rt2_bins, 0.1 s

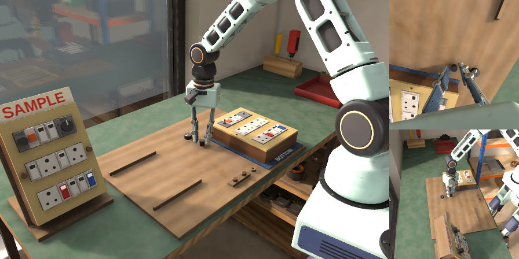R 512 -152 45, 0 0 -100, 94 33 0, 29. Base. Camera -5 668 611, 48 -73 -49, -83 -56 2

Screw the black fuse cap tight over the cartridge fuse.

0 128 128 128 128 128 128 233 128 128 128
